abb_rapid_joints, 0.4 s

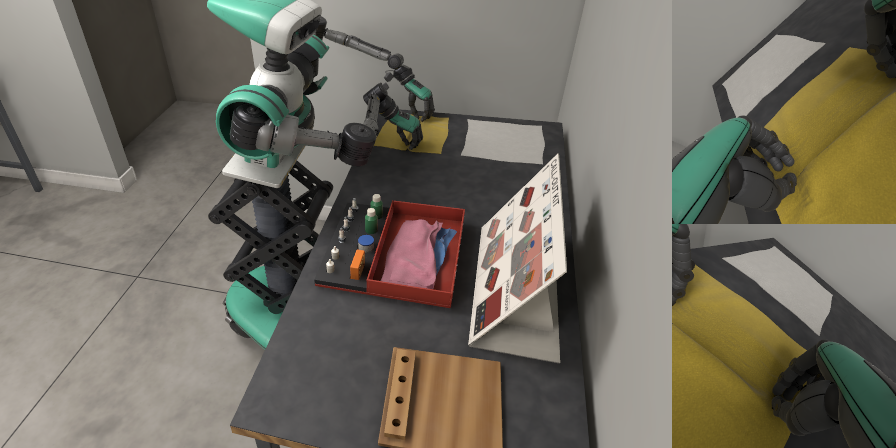R joints 79 -16 -93 82 32 -88 94, 400 257 15, 4 8 -100, 99 10 5, 1, tips 16 40 122, 21 55 124, 4 57 124, -12 54 122, -27 56 109. L joints 91 108 -101 113 101 -34 -17, 405 448 14, 3 -10 -99, -97 24 -6, 9, tips 16 -39 123, 21 -62 125, 4 -65 125, -12 -58 122, -28 -60 109. Torso joints 233. Base. Camera 645 -1361 975, -24 74 -63, 96 27 -5
T_ROB_R: MoveAbsJ [79.4,-15.9,-92.7,81.9,31.9,-87.9,94.4], vmax, fine, tool0;
T_ROB_R: g_MoveTo 1.0;
T_ROB_R: Set_thumb [15.6,40.0,122.3];
T_ROB_R: Set_index [20.6,54.8,124.3];
T_ROB_R: Set_middle [3.9,57.1,124.4];
T_ROB_R: Set_ring [-12.5,54.0,121.8];
T_ROB_R: Set_little [-27.2,55.7,109.1];
T_ROB_L: MoveAbsJ [90.9,108.0,-101.4,113.1,101.2,-34.1,-17.0], vmax, fine, tool0;
T_ROB_L: g_MoveTo 8.8;
T_ROB_L: Set_thumb [15.6,-39.3,122.6];
T_ROB_L: Set_index [21.1,-61.6,125.2];
T_ROB_L: Set_middle [3.8,-64.5,124.7];
T_ROB_L: Set_ring [-12.3,-58.3,121.5];
T_ROB_L: Set_little [-27.7,-60.0,109.1];
Set_torso [232.6];
Set_base [0.0,0.0,0.0];

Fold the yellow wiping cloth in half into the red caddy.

T_ROB_R: MoveAbsJ [79.7,-15.9,-92.3,82.1,32.2,-88.3,94.2], vmax, fine, tool0;
T_ROB_R: g_MoveTo 5.0;
T_ROB_R: Set_thumb [15.4,35.2,123.6];
T_ROB_R: Set_index [20.7,55.4,124.6];
T_ROB_R: Set_middle [3.9,56.1,124.5];
T_ROB_R: Set_ring [-12.5,51.8,121.8];
T_ROB_R: Set_little [-27.2,53.4,108.9];
T_ROB_L: MoveAbsJ [91.0,108.1,-101.2,113.1,101.3,-34.5,-17.0], vmax, fine, tool0;
T_ROB_L: g_MoveTo 13.6;
T_ROB_L: Set_thumb [15.5,-34.4,124.2];
T_ROB_L: Set_index [21.1,-62.2,125.2];
T_ROB_L: Set_middle [3.8,-63.5,124.3];
T_ROB_L: Set_ring [-12.4,-58.9,121.6];
T_ROB_L: Set_little [-27.7,-60.7,109.1];
